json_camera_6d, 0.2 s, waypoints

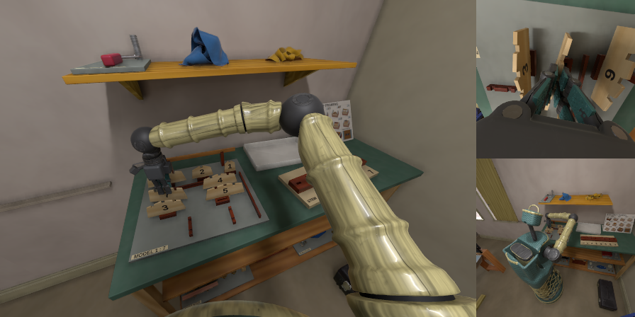R -301 127 654, 0 81 58, -11 -58 81, 6. Base. Head 1 36. Camera 1485, 0 -81 -58
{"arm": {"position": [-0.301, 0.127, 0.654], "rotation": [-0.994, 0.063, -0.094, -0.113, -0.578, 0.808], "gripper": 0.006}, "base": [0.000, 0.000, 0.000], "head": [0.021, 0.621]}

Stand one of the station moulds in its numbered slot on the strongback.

{"arm": {"position": [-0.290, 0.100, 0.639], "rotation": [-0.995, 0.058, -0.087, -0.105, -0.578, 0.809], "gripper": 0.000}, "base": [0.000, 0.000, 0.000], "head": [0.020, 0.621]}
